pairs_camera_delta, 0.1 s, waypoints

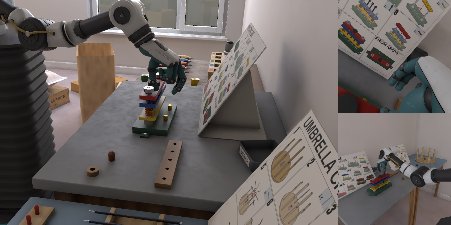R -11 -69 920, -4 92 40, 99 10 -14, 37, tips 18 21 124, 24 73 125, 6 73 125, -10 40 66, -21 39 59. Base. Camera 1232, 3 -92 -40

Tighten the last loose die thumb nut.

position x=-21 y=+8 z=-20 rotation rx=-0.2 ry=+0.1 rz=-0.2 grip=-2 thumb thumb_x=-4 thumb_y=+1 thumb_z=-1 index index_x=+0 index_y=+0 index_z=+0 middle middle_x=+0 middle_y=+0 middle_z=+0 ring ring_x=+0 ring_y=+0 ring_z=+0 little little_x=+0 little_y=+0 little_z=+0 | base forward=+0 left=+0 turn_left=+0.0
